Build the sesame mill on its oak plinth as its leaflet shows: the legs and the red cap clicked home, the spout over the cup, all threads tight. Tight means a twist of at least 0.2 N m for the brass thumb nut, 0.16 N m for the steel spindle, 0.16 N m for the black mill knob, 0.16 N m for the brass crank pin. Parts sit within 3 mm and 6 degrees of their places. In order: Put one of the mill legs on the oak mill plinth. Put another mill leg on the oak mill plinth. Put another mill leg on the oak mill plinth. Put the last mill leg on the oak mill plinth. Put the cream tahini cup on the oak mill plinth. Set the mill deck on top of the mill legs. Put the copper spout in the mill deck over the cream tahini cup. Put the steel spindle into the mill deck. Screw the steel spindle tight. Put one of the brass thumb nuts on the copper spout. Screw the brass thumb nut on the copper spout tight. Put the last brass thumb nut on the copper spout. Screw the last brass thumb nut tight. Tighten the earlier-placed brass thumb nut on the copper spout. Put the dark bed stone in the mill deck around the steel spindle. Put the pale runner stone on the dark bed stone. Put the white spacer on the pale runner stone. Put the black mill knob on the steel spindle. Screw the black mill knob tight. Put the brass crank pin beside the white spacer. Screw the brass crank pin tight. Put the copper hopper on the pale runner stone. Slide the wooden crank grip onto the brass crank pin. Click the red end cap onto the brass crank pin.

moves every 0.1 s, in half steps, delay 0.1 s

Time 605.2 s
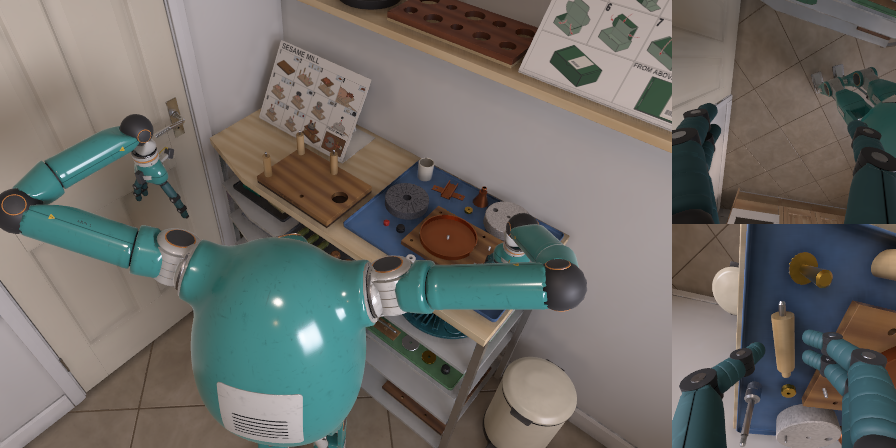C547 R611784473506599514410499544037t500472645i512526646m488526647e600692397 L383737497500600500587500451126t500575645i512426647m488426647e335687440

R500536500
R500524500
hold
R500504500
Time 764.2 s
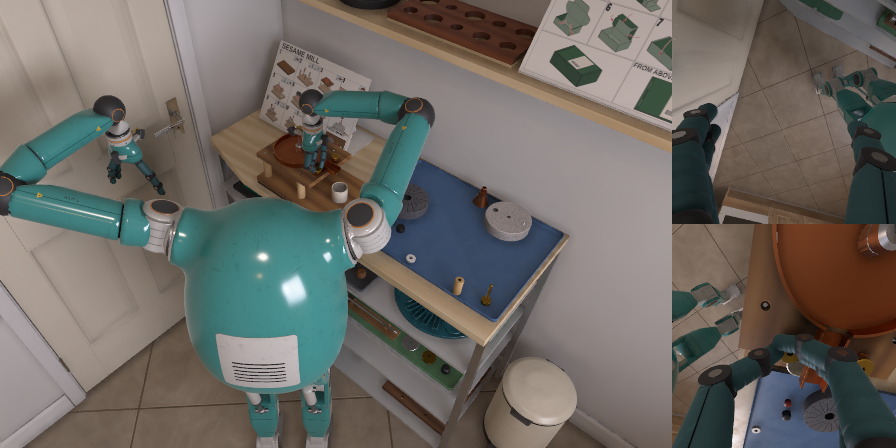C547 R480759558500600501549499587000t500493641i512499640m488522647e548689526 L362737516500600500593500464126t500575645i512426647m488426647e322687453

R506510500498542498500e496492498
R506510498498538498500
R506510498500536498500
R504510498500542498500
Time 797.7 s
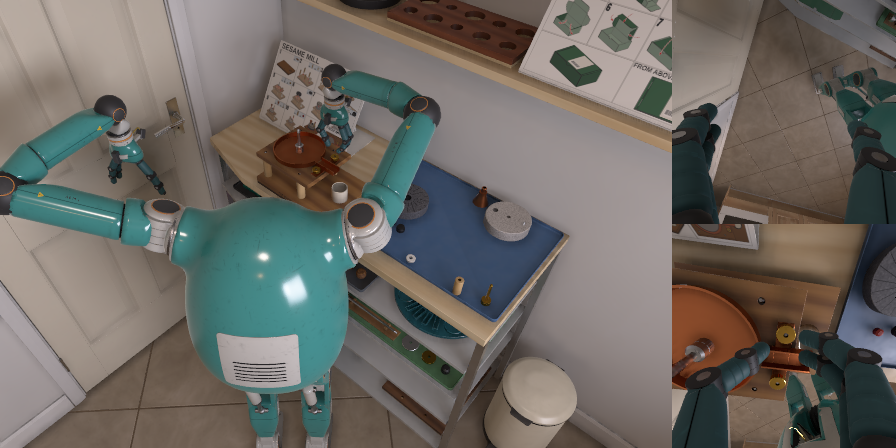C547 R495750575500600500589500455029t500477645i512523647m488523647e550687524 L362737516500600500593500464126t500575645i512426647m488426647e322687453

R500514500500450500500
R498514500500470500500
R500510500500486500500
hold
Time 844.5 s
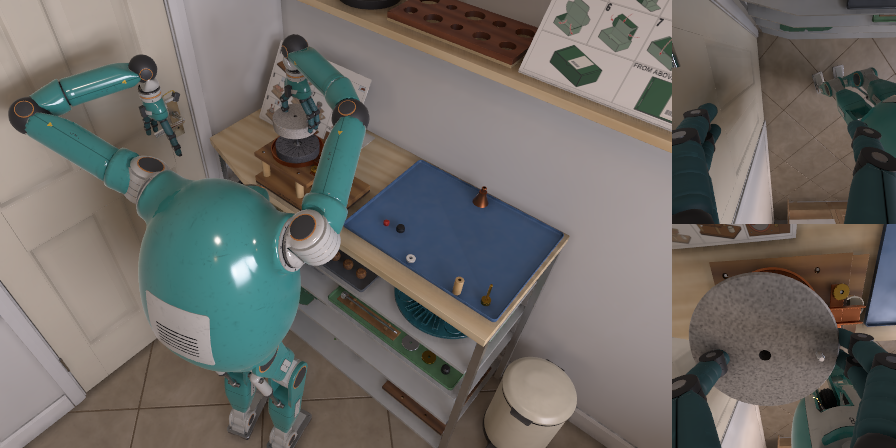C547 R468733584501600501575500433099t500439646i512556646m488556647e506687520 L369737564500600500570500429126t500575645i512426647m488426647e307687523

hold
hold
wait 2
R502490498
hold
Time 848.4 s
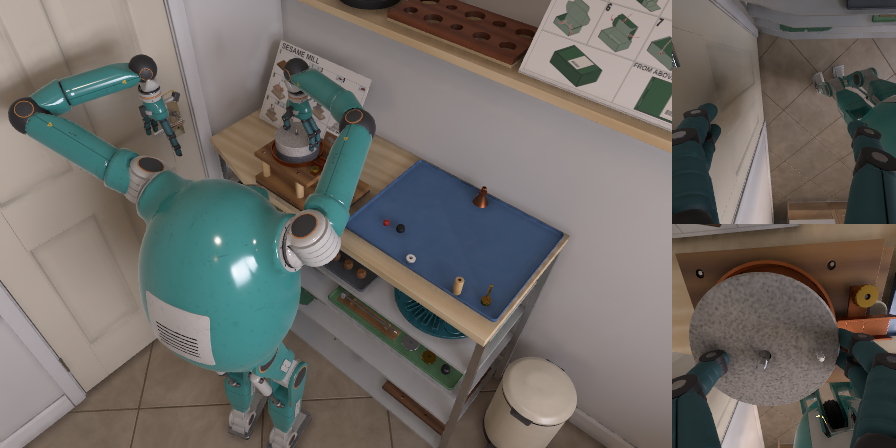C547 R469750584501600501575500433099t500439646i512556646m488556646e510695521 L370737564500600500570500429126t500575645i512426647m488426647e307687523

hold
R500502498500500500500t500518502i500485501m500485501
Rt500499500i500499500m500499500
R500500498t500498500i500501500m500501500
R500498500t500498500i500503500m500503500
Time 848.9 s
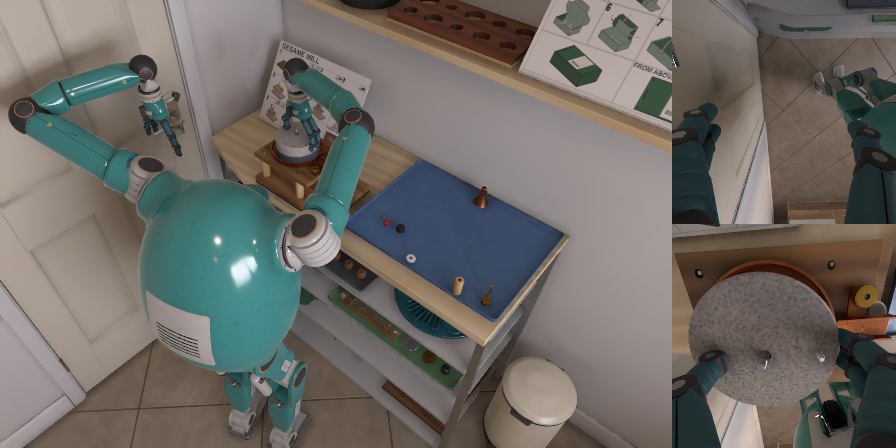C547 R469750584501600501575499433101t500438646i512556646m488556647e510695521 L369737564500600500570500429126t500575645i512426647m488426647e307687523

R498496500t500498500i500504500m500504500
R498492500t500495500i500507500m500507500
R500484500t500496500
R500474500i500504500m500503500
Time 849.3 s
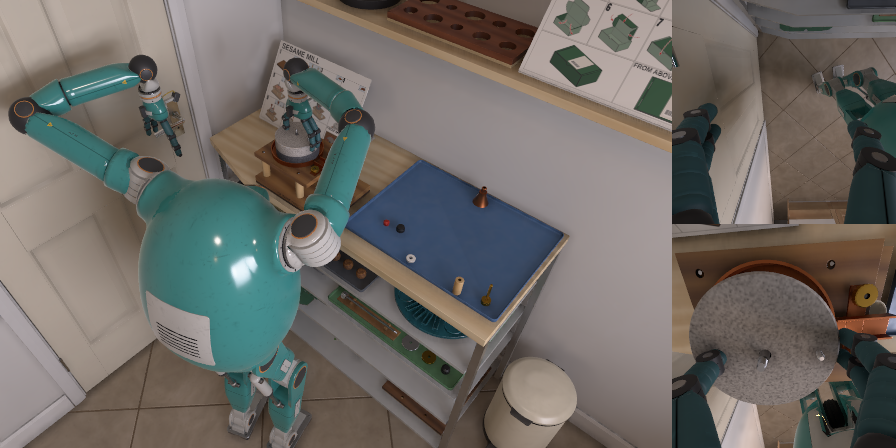C547 R469750584501600500575500433107t500436646i512561646m488561647e510695521 L369737564500600500570500429126t500575645i512426647m488426647e307687523

R498460500i500501500m500501500
R498450500t500497499
R500458500t500500499
R502470500t500502500
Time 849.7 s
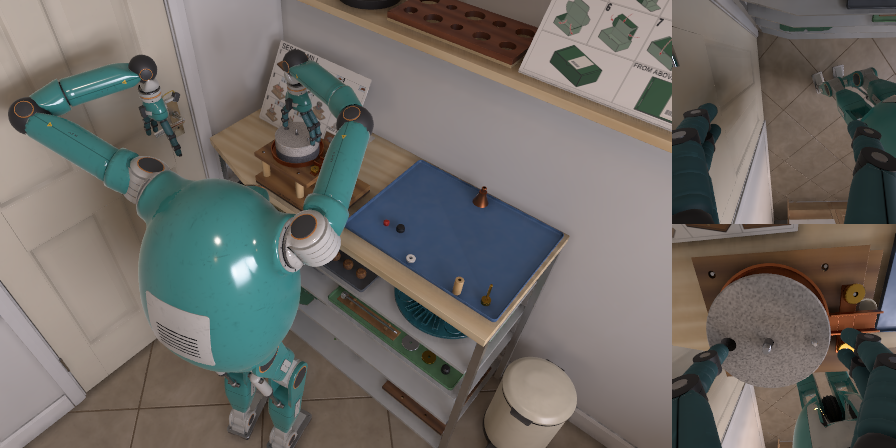C547 R469742584501600501575500433114t500433646i512564646m488564646e509691521 L369737564500600500570500429126t500575645i512426647m488426647e307687523

R500486500
R500494500
hold
hold
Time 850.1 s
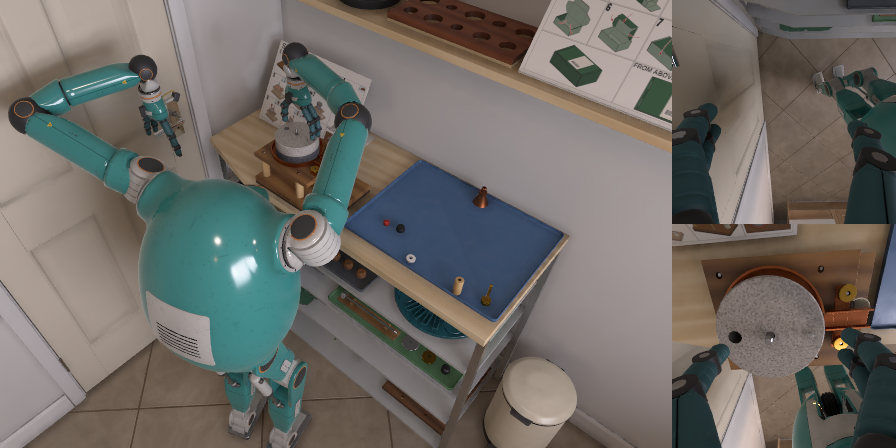C547 R469738584501600501575500433112t500435646i512564646m488564646e508690521 L369737564500600500570500429126t500575645i512426647m488426647e307687523

R502488496t500508500i500491500m500491500
R507476492t500512500i500487500m500488500
R526470472500498500500i500487500m500488500e535474478
R547476453500496500500t500507500i500487500m500488500
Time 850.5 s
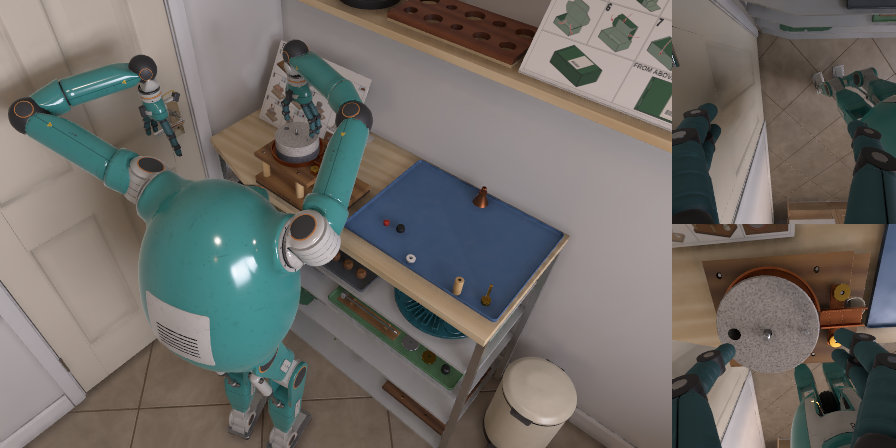C547 R470735583501600501575500434095t500443646i512555646m488555647e508688520 L369737564500600500570500429126t500575645i512426647m488426647e307687523

R568494434500496500500t500504500i500487500m500488500
R577512419500496502500t500504500i500487500m500488500
R583530415498496502500t500506500i500487500m500488500
R581538415498496500500t500508500i500488500m500488500
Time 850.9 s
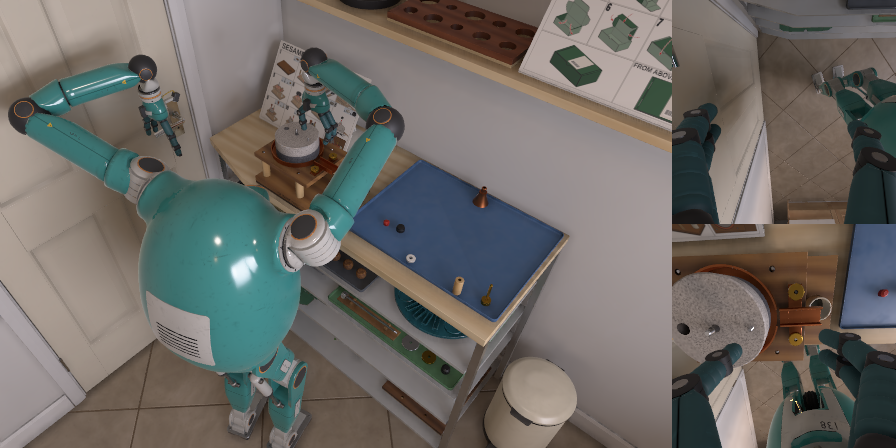C547 R485735568500600501577501436076t500449646i512541646m488542646e527685509 L370737564500600500570500429126t500575645i512426647m488426647e307687523

R577546419498496500500t500510500i500488500m500488500
R575550421498496500500t500510500i500490500m500488500
R577552421498496500500t500509500i500495500m500495500e569518415
R575552421500496500500t500512500i500496500m500495500
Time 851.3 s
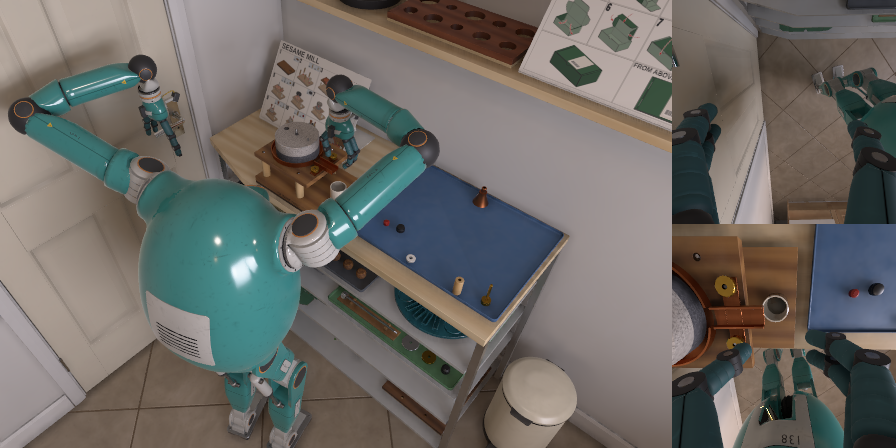C547 R501746550500600501579500438052t500459646i512528646m488529647e546689493 L369737564501600500570500429126t500575645i512426647m488426647e307687523

R575552421500496500500t500512500
R575554421498496500500t500503500i500497500m500497500
R575554423498496500500t500511497i500490498m500489498
R575554423498496498500t500504499i500498500m500498500
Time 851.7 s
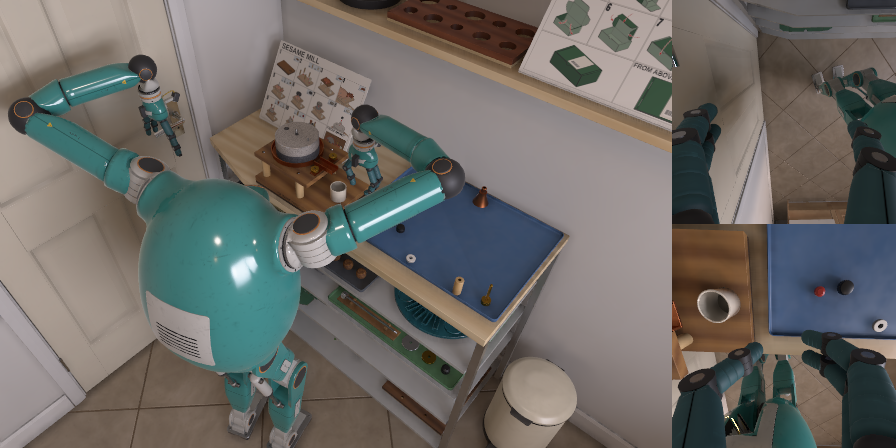C547 R517757533500600501580501441039t500469646i512525646m488525647e558694473 L369737564500600500570500429126t500575645i512426647m488426647e307687523

R575552423500496498500t500513497i500493498m500492498
R575552421500494500500t500499501i500505501m500505501
R575554421e504502400
R575554423498496500500
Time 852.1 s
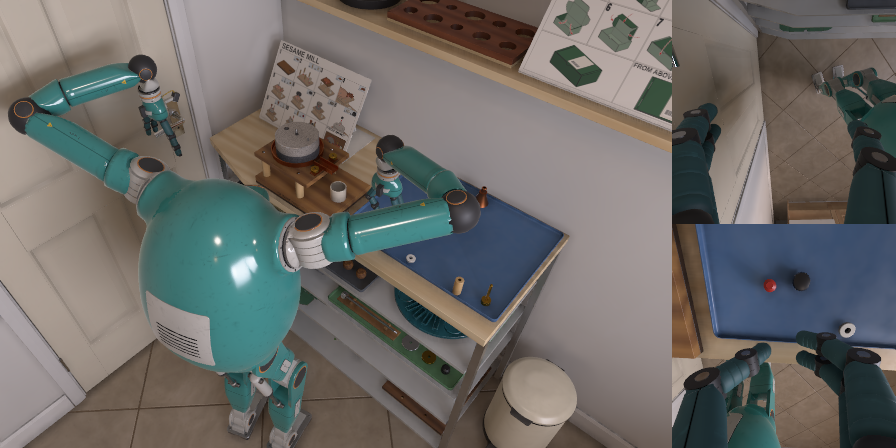C547 R533769516500600501583501444027t500477644i512521646m488521646e563698451 L369737564501600500570500429126t500575645i512426647m488426647e307687523

R573552425500496500500
R566548430500496500500
R551536447
R534522466500498498500
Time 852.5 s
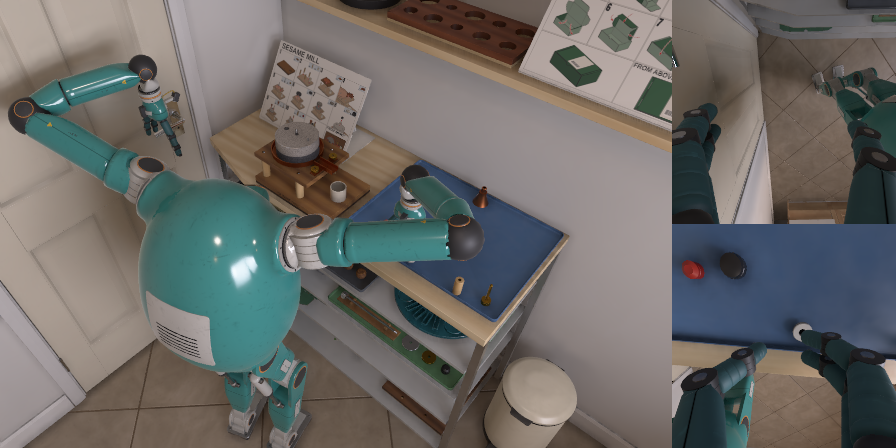C547 R548780501499600501584501446034t500474645i512525646m488525647e562698432 L369737564500600500570500429126t500575645i512426647m488426647e307687523

R517510485
hold
hold
hold
hold
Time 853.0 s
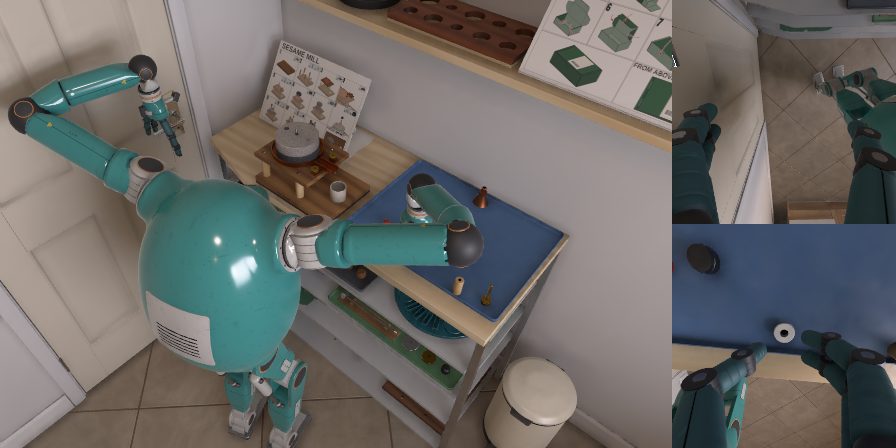C547 R551782498500600501584500446034t500474645i512525646m488525647e561698427 L369737564500600500570500429126t500575645i512426647m488426647e307687523

hold
R498502502
hold
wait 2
R500508500
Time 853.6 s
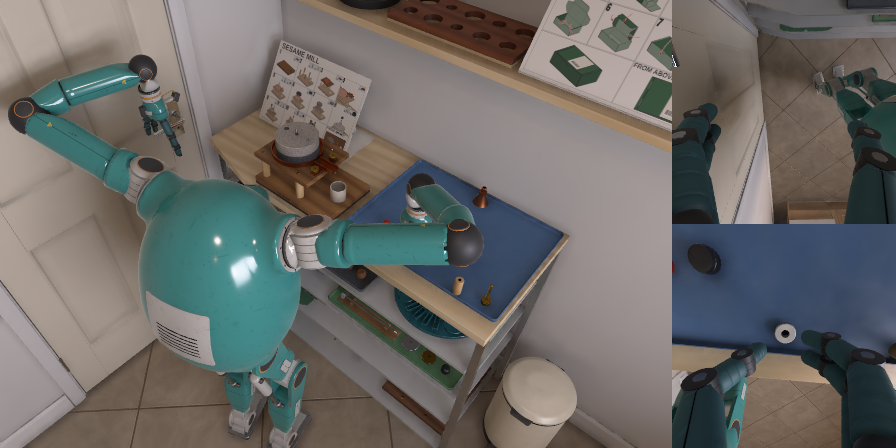C547 R551782498500600501584500446034t500474645i512525646m488525647e561698428 L369737564500600500570500429126t500575645i512426647m488426647e307687523

R500520502
R498536502
R498542500
R500536500
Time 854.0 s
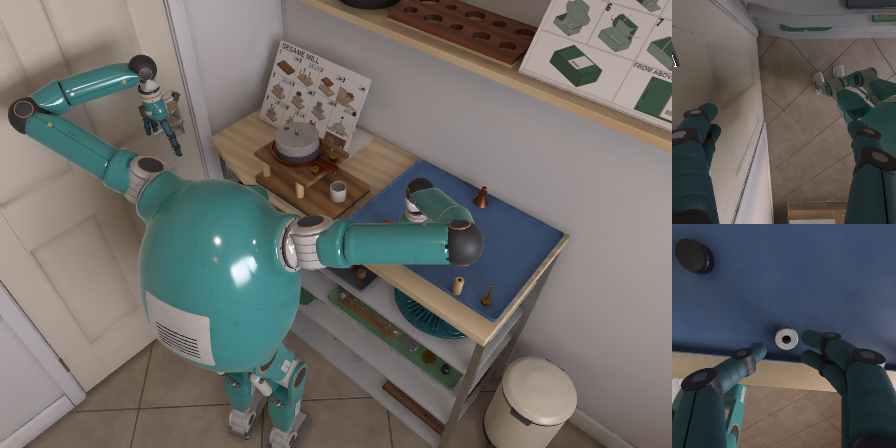C547 R551787498500600500584500446034t500474645i512525646m488525647e561699429 L369737564500600500570500429126t500575645i512426647m488426647e307687523

R500524500
R500512500
hold
hold
hold
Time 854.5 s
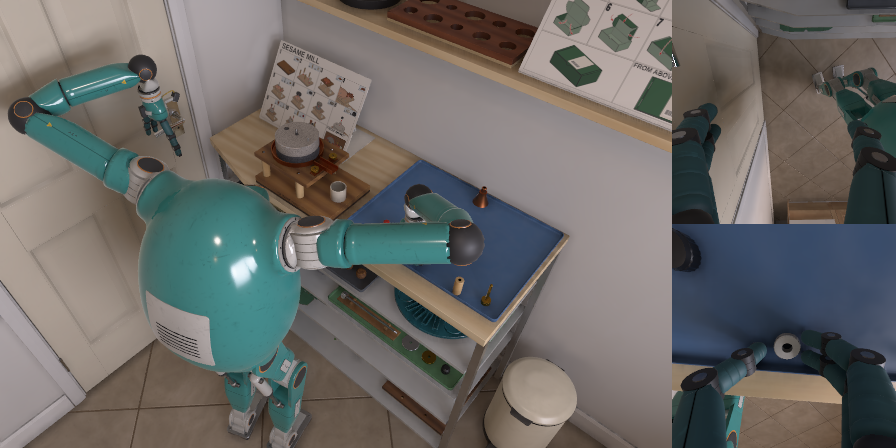C547 R551791498500600500584500446034t500474645i512525646m488525646e562701431 L369737564500600500570500429126t500575645i512426647m488426647e307687523

Rt500504500i500496500m500496500
hold
Rt500504500i500496500
Rt500504500i500496500m500496500
Rt500504500i500496500m500496500
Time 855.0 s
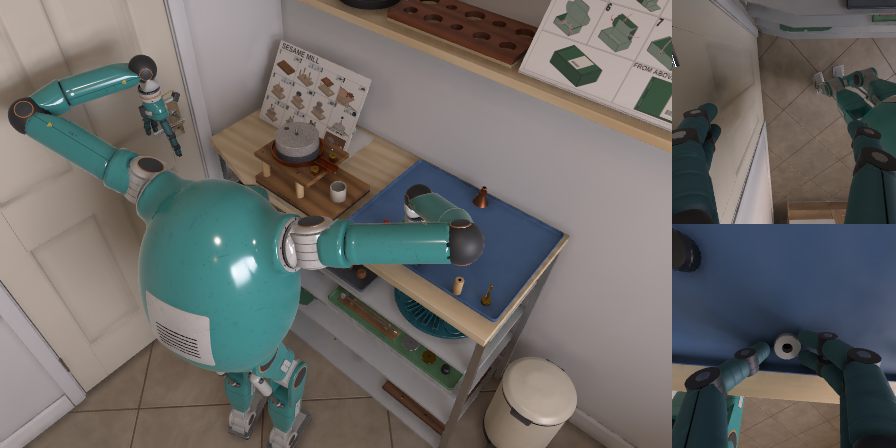C547 R551791498500600501584500446028t500477645i512522646m488522646e562701431 L369737564500600500570500429126t500575645i512426647m488426647e307687523

Rt500504500i500496500m500496500
Rt500504500i500496500m500496500
Rt500504500i500496500m500496500
Rt500499500i500495500m500496500
Rt500501500i500499500m500499500
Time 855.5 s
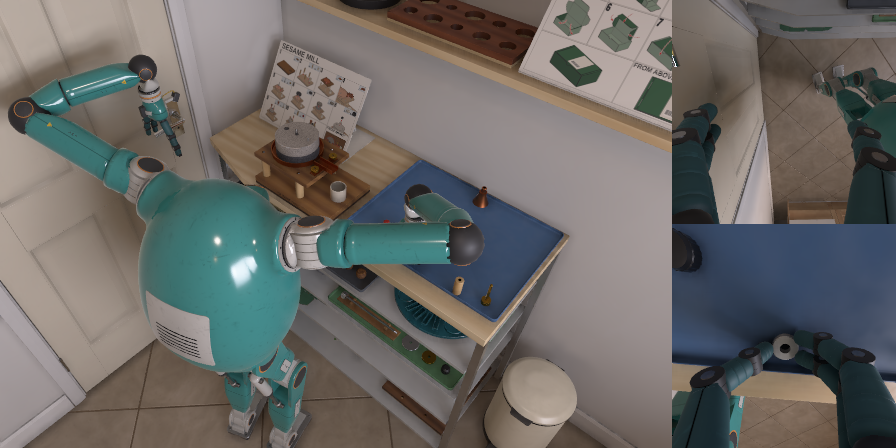C547 R551791498500600501584500446020t500481646i512517647m488518647e562701431 L369737564500600500570500429126t500575645i512426647m488426647e307687523

Rt500505498i500497499m500497499
Rt500507498
R500496500t500508498i500497499m500497499
R500482500t500506498i500496499m500496499
R493462508500498500500
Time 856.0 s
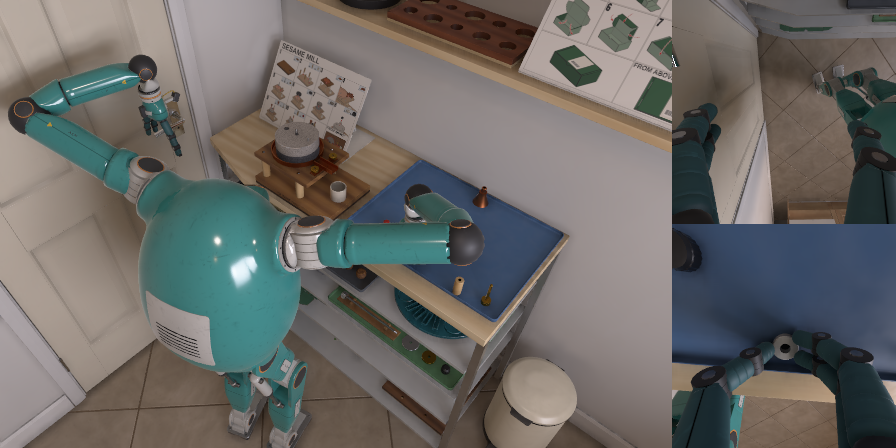C547 R551791498500600500584500446018t500482645i512516647m488518646e562701431 L369737564500600500570500429126t500575645i512426647m488426647e307687523

R479442521500496500500
R459436541500492500500
R440440562500488500500
R427446577498486500500e510496590
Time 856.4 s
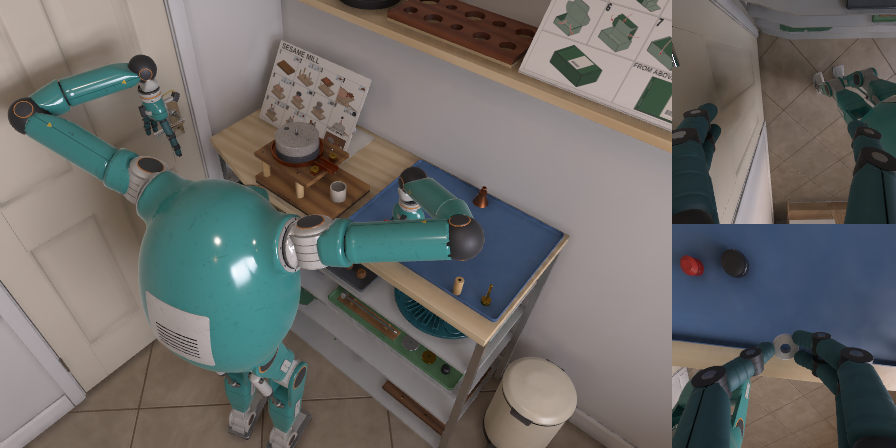C547 R545779505500600501587500450018t500482645i512516647m488518646e562699433 L369737564500600500570500429126t500575645i512426647m488426647e307687523

R423448581498486500500e504490600
R421448581500486500500
R421448579500484502500
R421448579500484502500
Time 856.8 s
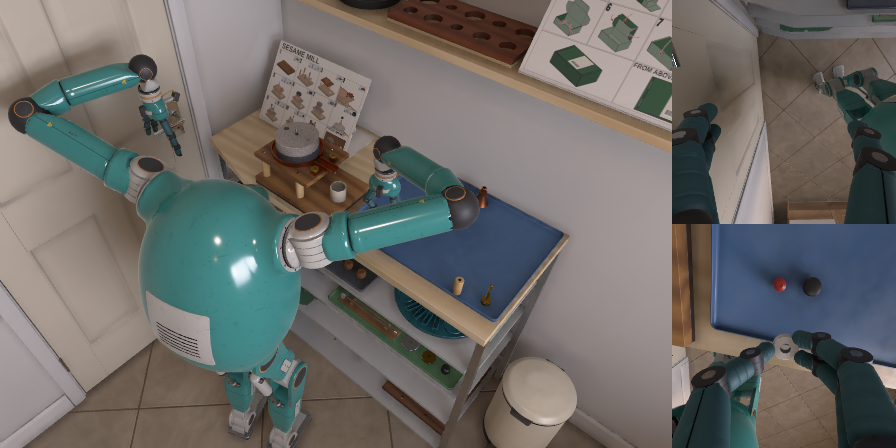C547 R528767522500600500592500460018t500482645i512516647m488518646e563698453 L369737564500600500570500429126t500575645i512426647m488426647e307687523

R421448581500486500500
R421450581500486500500e461480605
R421450581500484500500
R421448579502484500500
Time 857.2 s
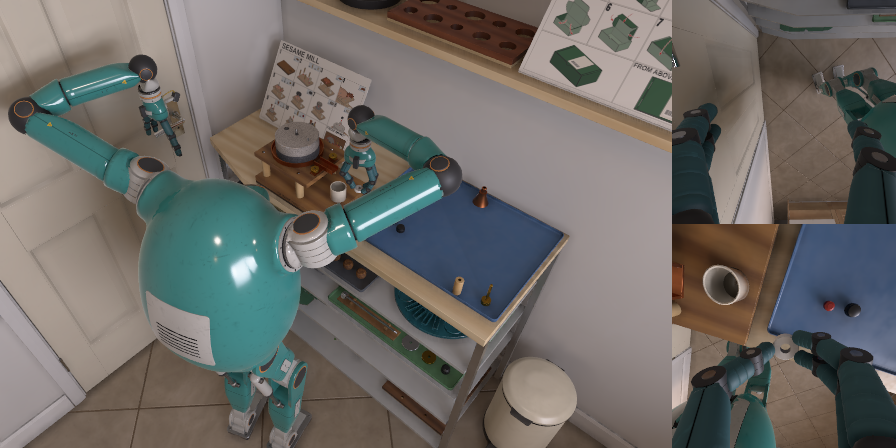C547 R511756539500600500595500470018t500482645i512516647m488518646e557695476 L369737564500600500570500429126t500575645i512426647m488426647e307687523

R421448579502484500500
R421448581500486500500
R421450581500486500500
R421450581502484500500
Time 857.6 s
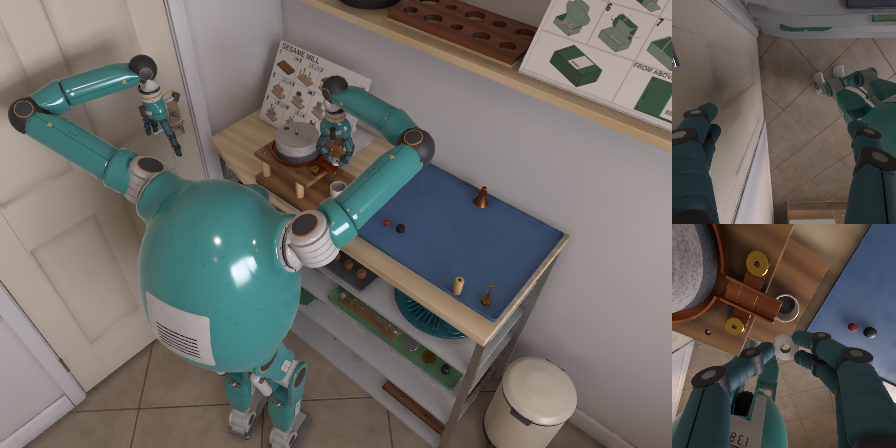C547 R494745556501600500598499481018t500482645i512516647m488518646e544691496 L369737564500600500570500429126t500575645i512426647m488426647e307687523

R421450581502484500500
R419454581502484500500
R417462583502484500500
R423480579502486500500
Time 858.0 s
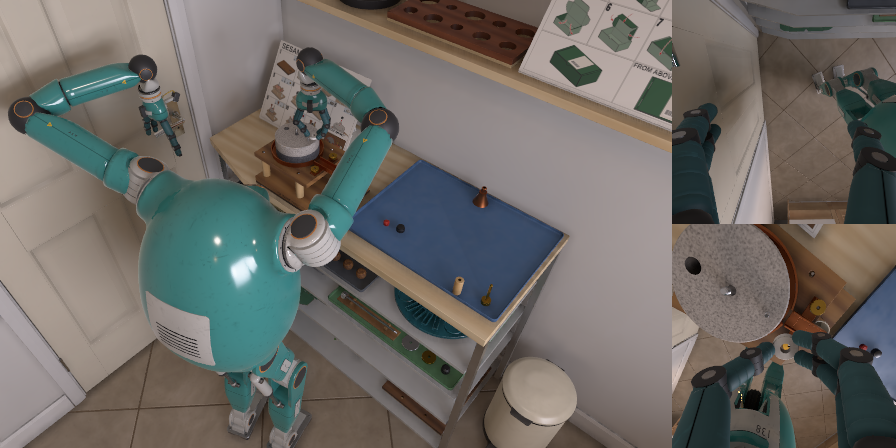C547 R477735574501600500600499493018t500482645i512516647m488518646e524688512 L369737564500600500570500429126t500575645i512426647m488426647e307687523

R434502568502488500500
R457520547502492500500
R480526525502496500500
R495522510
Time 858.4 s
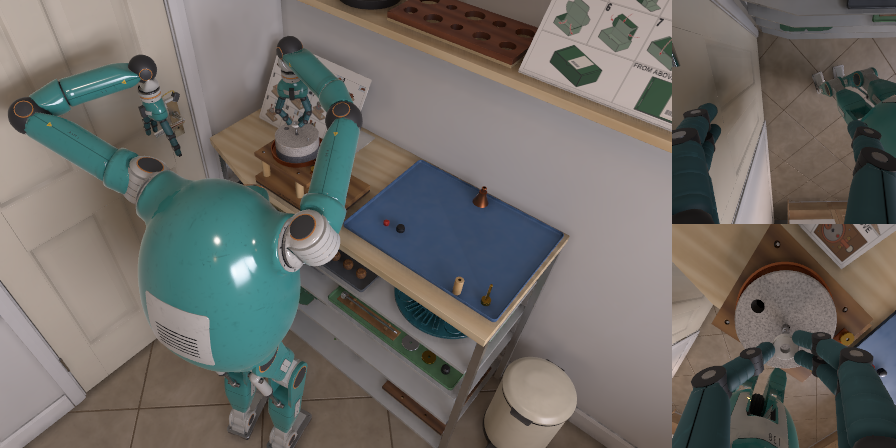C547 R464736586501600500600499501018t500482645i512516647m488518646e502690522 L369737564500600500570500429126t500575645i512426647m488426647e307687523

hold
hold
hold
R502502500
R504506502
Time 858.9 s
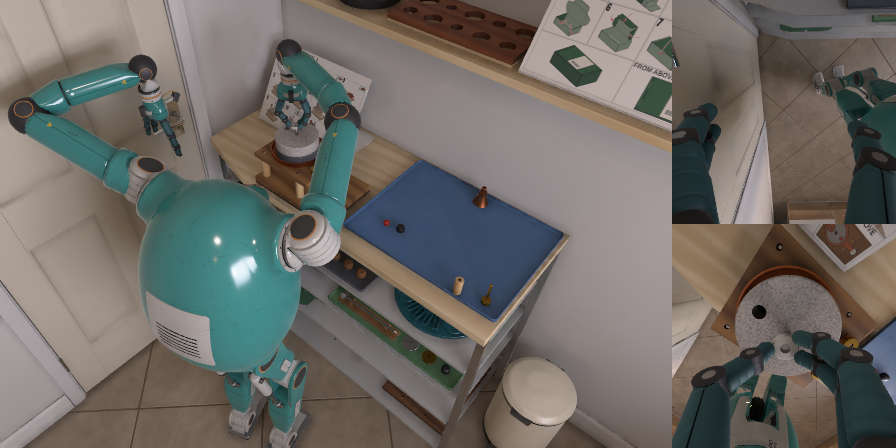C547 R464738587501600501600499501018t500482645i512516647m488518646e501691523 L369737564500600500570500429126t500575645i512426647m488426647e307687523

R504508502502500500500
R502510500
R502510500
R502510500
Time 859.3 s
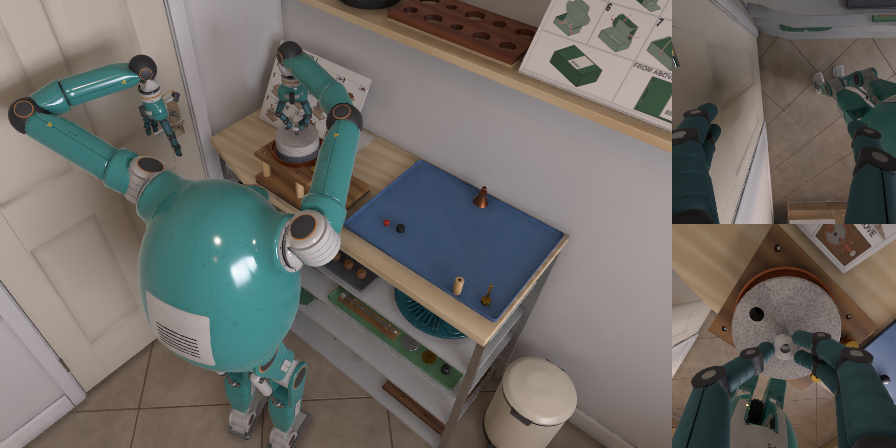C547 R465739587501600502600499501018t500482645i512516647m488518646e503692523 L369737564500600500570500429126t500575645i512426647m488426647e307687523

R500510500
R500512500
R500512500
R500510500
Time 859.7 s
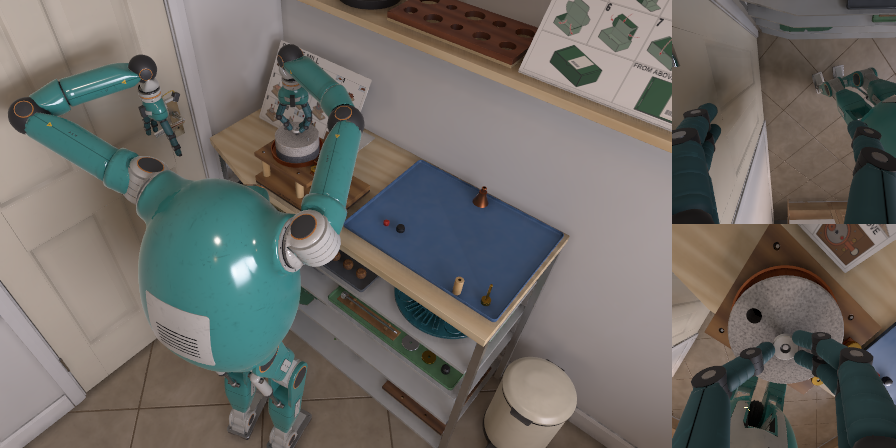C547 R465742587501600502600499501018t500482645i512516647m488518646e503693523 L369737564500600500570500429126t500575645i512426647m488426647e307687523

R500510500
R500512500
R500512500
R500510500
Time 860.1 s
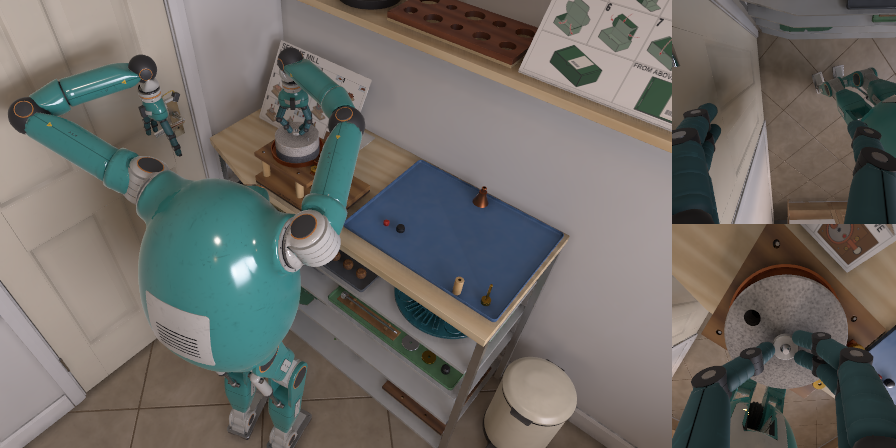C547 R465744587501600502600499501018t500482645i512516647m488518646e504694523 L369737564500600500570500429126t500575645i512426647m488426647e307687523

R500506500
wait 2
Rt500502499i500498499m500498499
R500500502t500501500i500501500m500500501
R500498502t500499500i500502500m500502500
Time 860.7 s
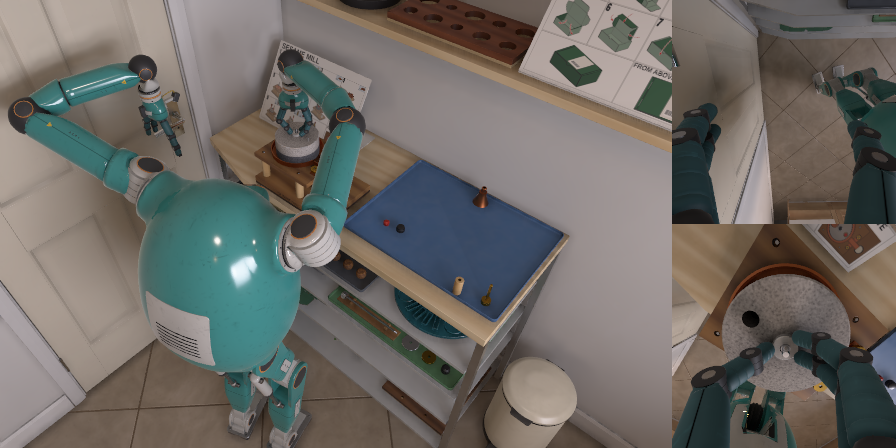C547 R465745587501600502600499501018t500482645i512516647m488517646e504695523 L369737564500600500570500429126t500575645i512426647m488426647e307687523

R500494500t500497500i500503500m500503500
R500484500t500496500i500504500m500504500
R502470498t500494500i500507500m500506500
R509454491
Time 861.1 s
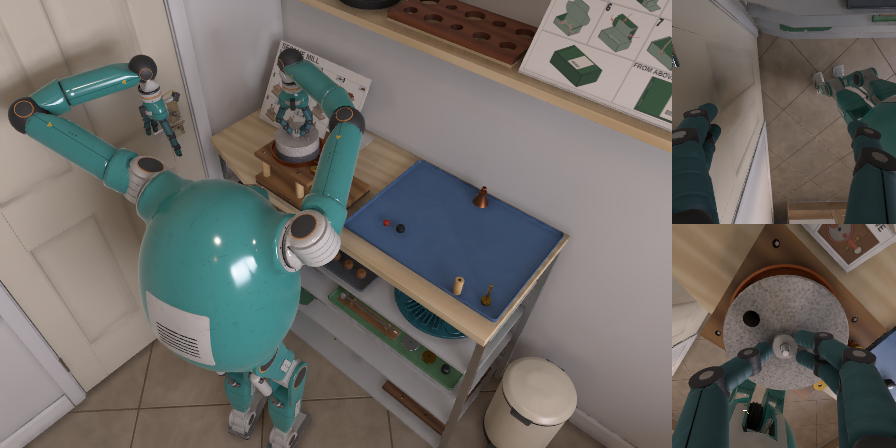C547 R465743587501600502600499501023t500479645i512519647m488520646e504694523 L369737564500600500570500429126t500575645i512426647m488426647e307687523

R525446482500498500500
R548460465500496500500e558468470
R573488447500494500500
R588514436498494500500
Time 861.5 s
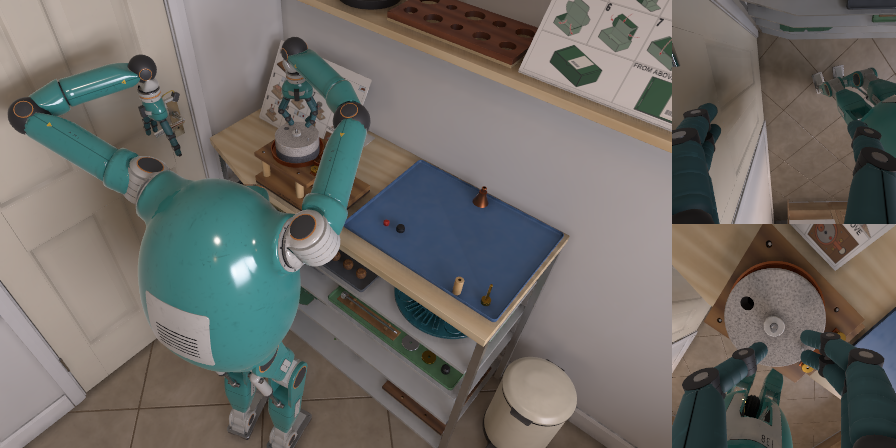C547 R470734583501600502600499503033t500474645i512525647m488525647e509688519 L369737564500600500570500429126t500575645i512426647m488426647e307687523

R592530432498494500500
R592548430498494502500
R592556430498494500500
R594560430498492500500
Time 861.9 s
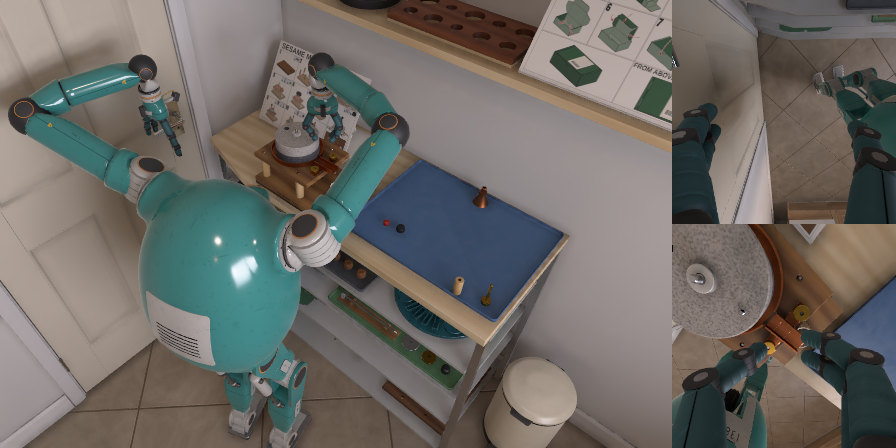C547 R490740569500600502600499507033t500474645i512525647m488525647e533690507 L369737564501600500570500429126t500575645i512426647m488426647e307687523

R594562430498492500500
R594564430498494500500e571526417
R592564432498494500500e561522414
R592564432498494500500
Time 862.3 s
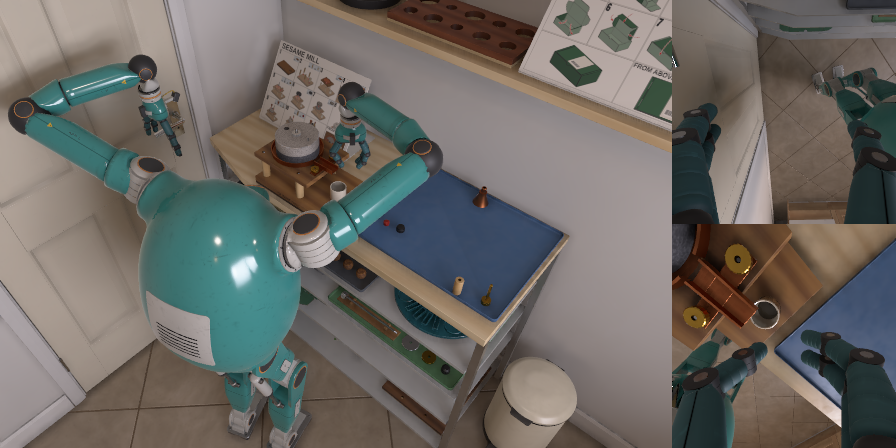C547 R510753554500600501599500513033t500474645i512525647m488525647e550697490 L370737564501600500570500429126t500575645i512426647m488426647e307687523

R594564432500492500500
R594562430500492500500
R592562432498494500500
R584562437498494500500
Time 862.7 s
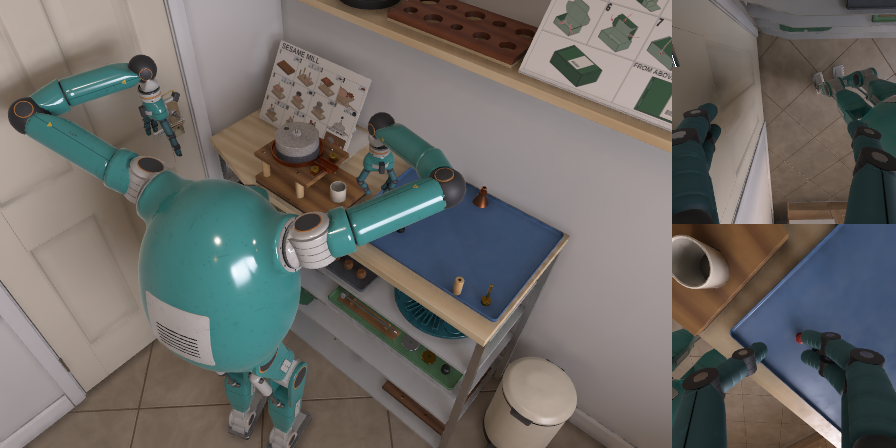C547 R529767539500600501598500518033t500474645i512525647m488525647e561702470 L369737564500600500570500429126t500575645i512426647m488426647e307687523

R573560445
R550546463500496498500
R527532480
R510516493
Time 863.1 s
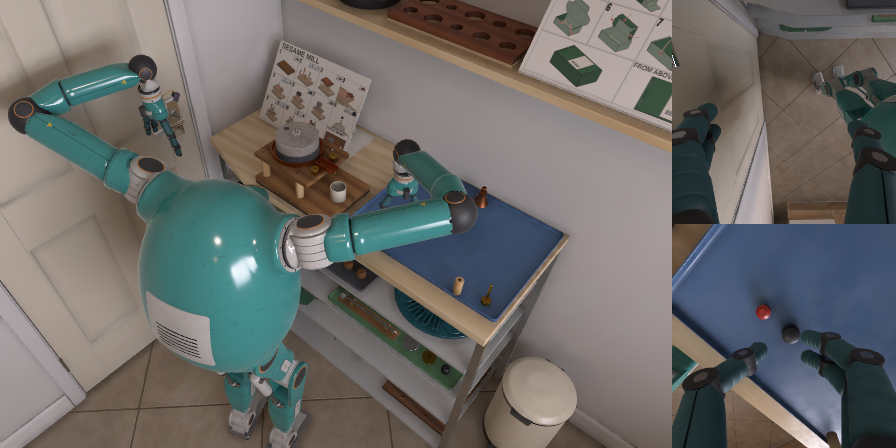C547 R545779528500600500598500521033t500474645i512525647m488525647e564706456 L370737564500600500570500429126t500575645i512426647m488426647e307687523

hold
hold
R498510500
R498522502e500504506
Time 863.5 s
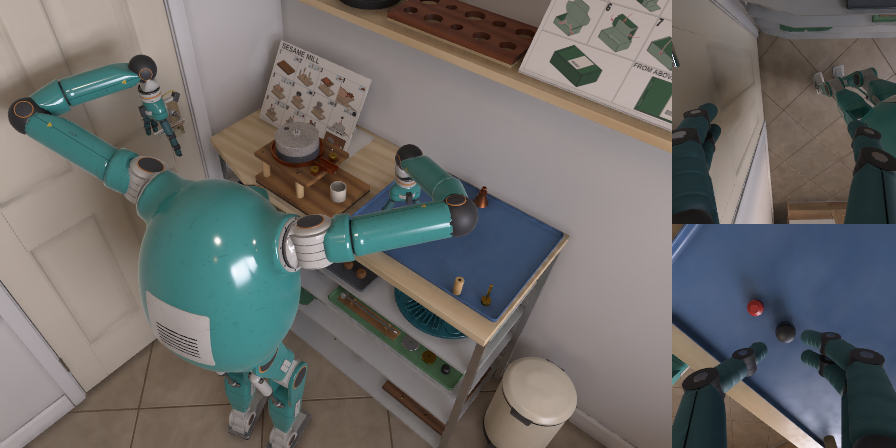C547 R546781527500600501598500522033t500474645i512525647m488525647e565706456 L369737564500600500570500429126t500575645i512426647m488426647e307687523

R498536502e501508510
R500542502e501512510
R500536500
R500522500
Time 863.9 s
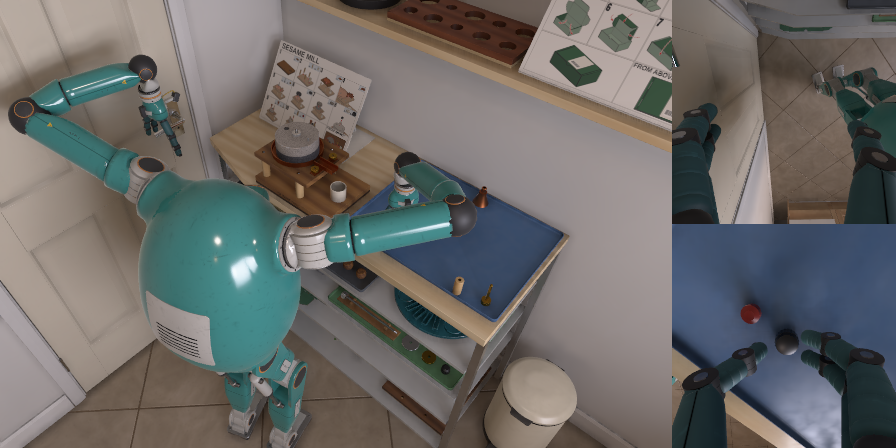C547 R546789527500600500598500522033t500474645i512525647m488525647e565708457 L369737564500600500570500429126t500575645i512426647m488426647e307687523

R500512500
hold
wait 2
Rt500505500i500495500m500495500
hold
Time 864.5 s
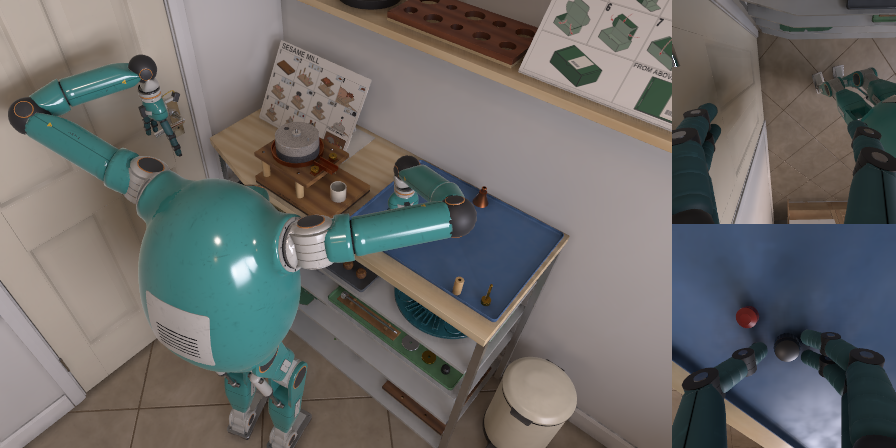C547 R546791527500600500598500522033t500474645i512525647m488525647e565709458 L369737564500600500570500429126t500575645i512426647m488426647e307687523

Ri500495500m500495500
Rt500504500i500495500m500495500
Rt500504500i500495500m500495500
Rt500504500i500495500m500495500
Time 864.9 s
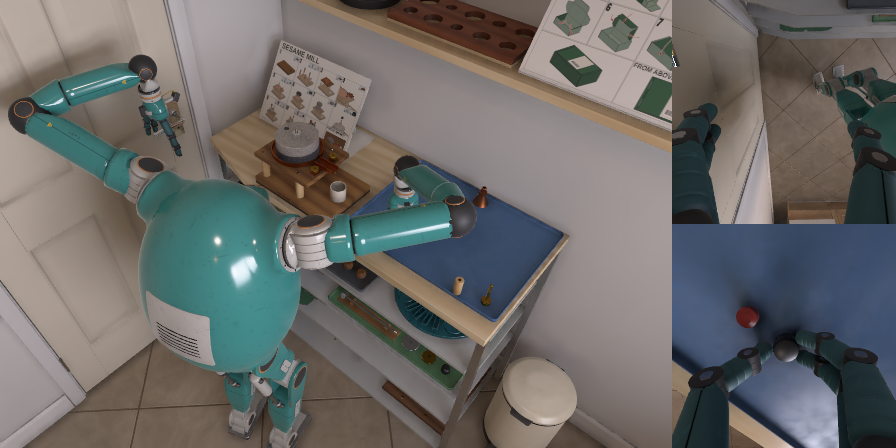C547 R546791527500600500598500522022t500480645i512519647m488519647e565709458 L369737564500600500570500429126t500575645i512426647m488426647e307687523

Rt500499500i500498500m500498500
Rt500505498i500496498m500496498
Rt500511496i500492497m500492497
Rt500516494i500489496m500489496
R500494500
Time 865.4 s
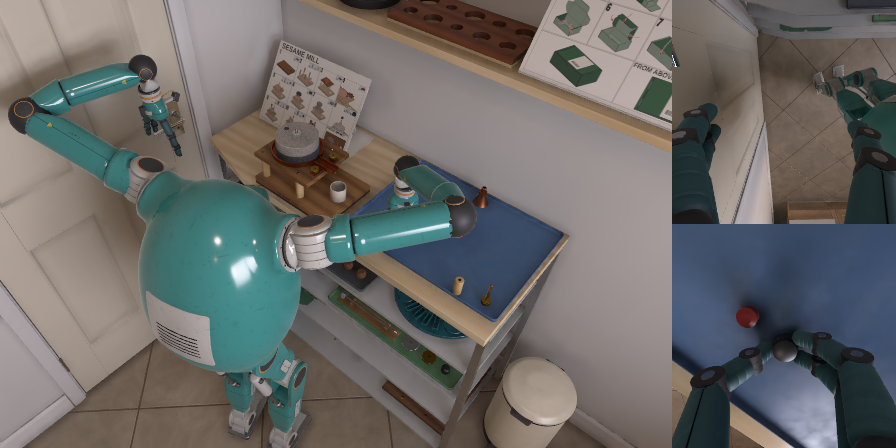C547 R546791527500600500598500522018t500481645i512517646m488517646e565709458 L369737564500600500570500429126t500575645i512426647m488426647e307687523

R500480500t500515494i500489496m500489496
R492462506500496500500
R481444515500490500500
R462436528500480500500
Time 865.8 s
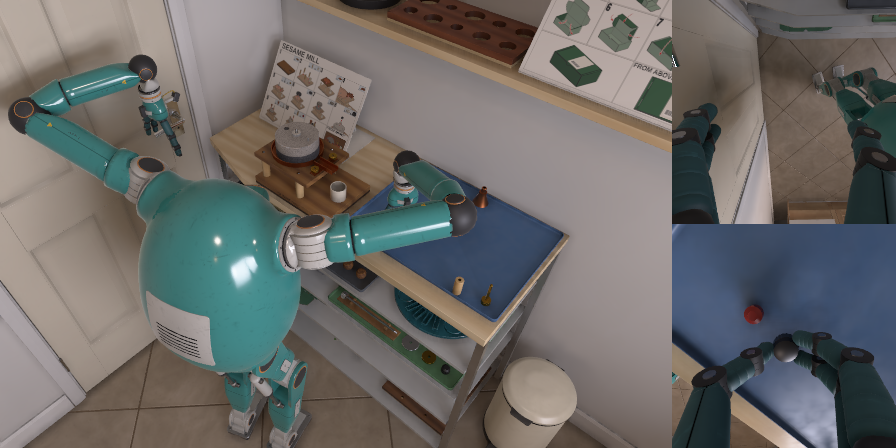C547 R545785528500600501597500524017t500482645i512517646m488517646e565708458 L369737564500600500570500429126t500575645i512426647m488426647e307687523

R443436542500468500500
R429440553500460500500
R423442557500458500500
R421442557498458500500e473480576
